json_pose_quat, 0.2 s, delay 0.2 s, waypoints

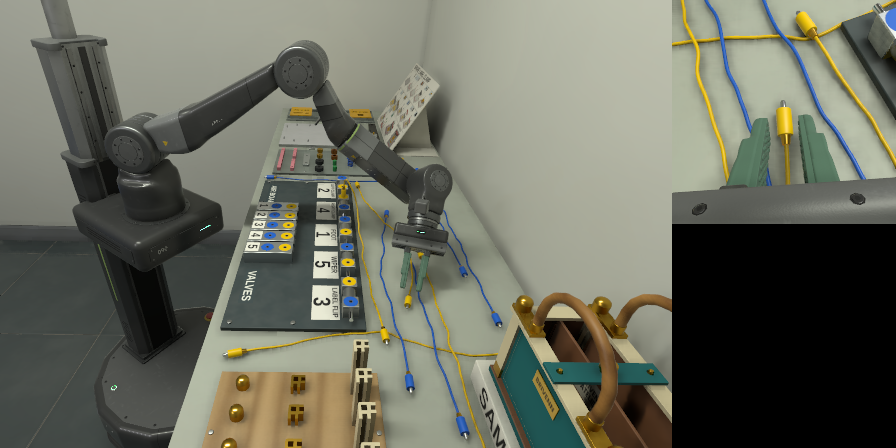R 732 131 34, 22 -67 -71, -95 -32 1, 21. Camera 946 -492 570, -46 71 -53, 82 57 4
{"arm": {"position": [0.732, 0.131, 0.034], "rotation": [0.226, 0.751, -0.538, 0.310], "gripper": 0.021}}

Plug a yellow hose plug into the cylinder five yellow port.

{"arm": {"position": [0.736, 0.120, 0.013], "rotation": [0.222, 0.752, -0.537, 0.312]}}
